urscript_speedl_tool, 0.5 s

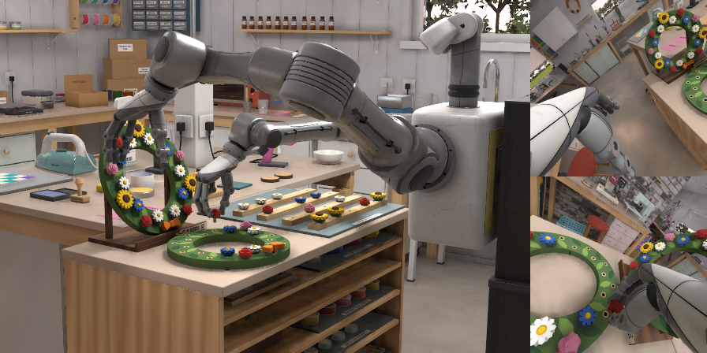R -127 485 2071, 0 100 0, -88 0 -48, 21, tips 15 31 134, 26 69 135, 7 68 135, -11 47 60. L -239 269 1594, 0 100 0, 84 0 -54, 104, tips 9 10 133, 25 -112 135, 6 -113 135, -11 -113 131. Base. Camera 1421, 0 19 98, 100 -1 0

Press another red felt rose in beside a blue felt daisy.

speedl(in_tool([0.000, 0.000, 0.055, 0.00, 0.00, 0.00]), a=5) # right
rq_move(240) # right
set_thumb([0.000, 0.000, 0.000]) # right
set_index([0.000, 0.000, 0.000]) # right
set_middle([0.000, 0.000, 0.000]) # right
set_ring([0.000, 0.000, 0.000]) # right
speedl(in_tool([0.000, 0.000, 0.000, 0.00, 0.00, 0.00]), a=5) # left
rq_move(0) # left
set_thumb([0.000, 0.000, 0.000]) # left
set_index([0.000, 0.000, 0.000]) # left
set_middle([0.000, 0.000, 0.000]) # left
set_ring([0.000, 0.000, 0.000]) # left
set_base([0.000, 0.000, 0.000])
